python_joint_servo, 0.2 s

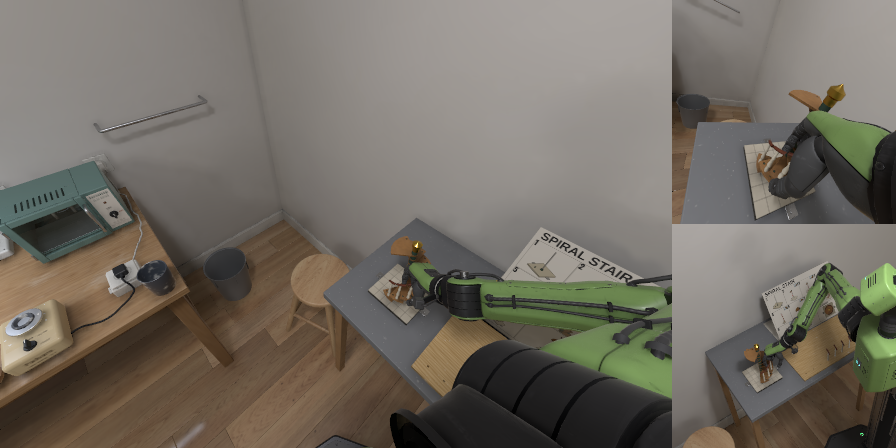R joints -45 73 122 -42 97, 355 -383 125, 15 11 -98, 90 -42 9, 27, tips 15 18 125, 15 76 126, 7 43 74, -10 40 66. Torso joints 808. Base. Head -29 46. Camera 119 -37 764, 61 -33 -72, -48 -88 0
arm.servo_j([-0.789, 1.281, 2.127, -0.726, 1.701])
arm.gripper.move(0.027)
arm.move_thumb(0.015, 0.018, 0.125)
arm.move_index(0.015, 0.076, 0.126)
arm.move_middle(0.007, 0.043, 0.074)
arm.move_ring(-0.010, 0.040, 0.066)
torso.move(0.808)
base.move(0.000, 0.000, 0.000)
head.move(-0.499, 0.801)

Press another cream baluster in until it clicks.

arm.servo_j([-0.828, 1.374, 2.162, -0.770, 1.796])
arm.move_middle(0.007, 0.044, 0.076)
